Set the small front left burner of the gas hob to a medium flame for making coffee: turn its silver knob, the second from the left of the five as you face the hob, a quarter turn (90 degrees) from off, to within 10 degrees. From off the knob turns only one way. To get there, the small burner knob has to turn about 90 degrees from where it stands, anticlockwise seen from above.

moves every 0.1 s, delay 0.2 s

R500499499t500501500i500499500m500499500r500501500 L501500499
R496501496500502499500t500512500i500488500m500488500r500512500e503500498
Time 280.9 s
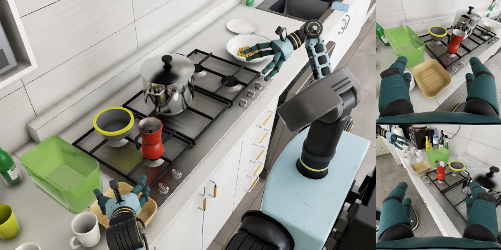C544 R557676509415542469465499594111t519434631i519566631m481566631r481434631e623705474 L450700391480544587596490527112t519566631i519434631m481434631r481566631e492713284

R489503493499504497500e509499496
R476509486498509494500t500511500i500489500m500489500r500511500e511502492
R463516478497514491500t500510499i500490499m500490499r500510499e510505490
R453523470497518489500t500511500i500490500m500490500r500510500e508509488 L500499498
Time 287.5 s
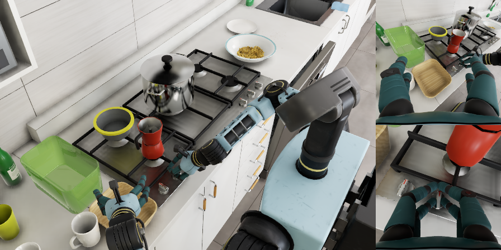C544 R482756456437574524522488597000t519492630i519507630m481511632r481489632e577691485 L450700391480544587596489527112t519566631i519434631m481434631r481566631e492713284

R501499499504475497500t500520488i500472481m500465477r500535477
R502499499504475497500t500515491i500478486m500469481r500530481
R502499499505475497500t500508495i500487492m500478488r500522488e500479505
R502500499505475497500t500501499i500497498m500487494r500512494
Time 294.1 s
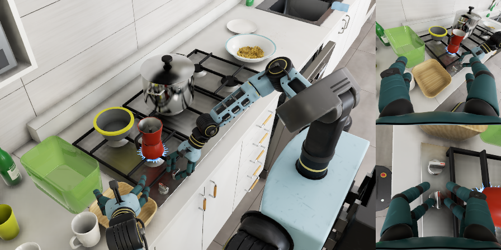C544 R484757454447580472424471559029t519477631i519522631m481520631r481483630e575672488 L450700391480544587596489527112t519566631i519434631m481434631r481566631e492713284

R502494499t500495500i500505500m500506500r500486501
R502488498r500489501
R504480498500501500500t500494500i500506500m500507500r500496500
R507471496500503502500t500490500i500510500m500511500r500494500
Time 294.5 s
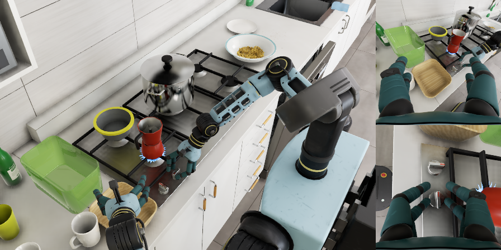C544 R484755454448580472424471559033t519475631i519524631m481523631r481471631e576671488 L450700391480544587596489527112t519566631i519434631m481434631r481566631e492713284

R512463495499506504500t500494500i500506500m500507500r500498500
R521457494497509507500t500485500i500516500m500517500r500486500
R529455493496511508500t500496500i500505500m500506500r500496500
R537458491496511509500t500486500i500515500m500515500r500486500
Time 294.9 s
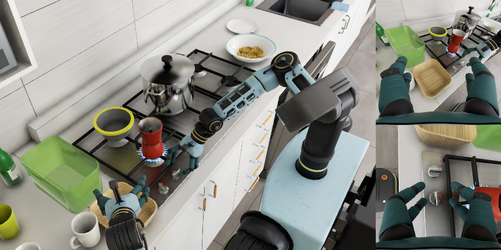C544 R488743453442578475430468564056t519463631i519536631m481535631r481464631e582666489 L450700391480544587596489527112t519566631i519434631m481434631r481566631e492713284

R541463490496511509500t500496500i500505500m500505500r500496500
R538471491497509508500t500485500i500516500m500516500r500485500
R531480492497507506500t500478500i500523500m500524500r500476500
R520489494t500480500i500522500
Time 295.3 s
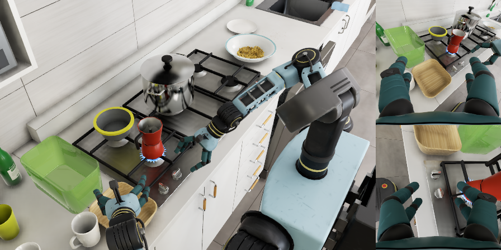C544 R500732450433571480441465573079t519452631i519547631m481547631r481454632e601666490 L450700391480544587596489527112t519566631i519434631m481434631r481566631e492713284

hold
Rt500496499r500494499
hold
Rt500499500
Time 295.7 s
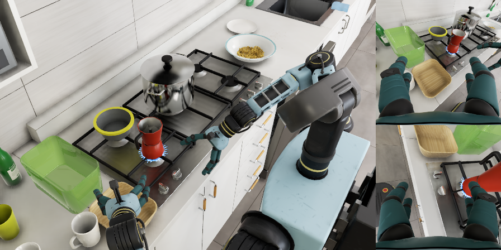C544 R503730449431569480444465575111t519435631i519566631m481566631r481434631e607668489 L450700391480544587596489527112t519566631i519434631m481434631r481566631e492713284

hold
hold
hold
hold
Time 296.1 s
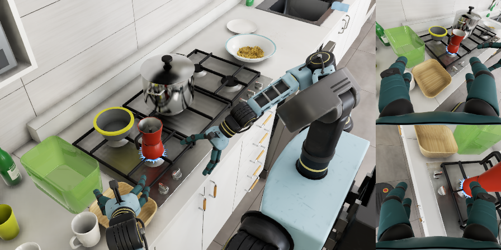C544 R503730449431569480443465575111t519434631i519566631m481566631r481434631e608668489 L450700391480544587596489527112t519566631i519434631m481434631r481566631e492713284

hold
hold
hold
hold
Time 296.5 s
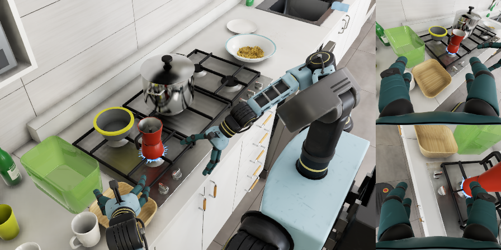C544 R503730449431569480443465575111t519434631i519566631m481566631r481434631e608668489 L450700391480544587596489527112t519566631i519434631m481434631r481566631e492713284

done
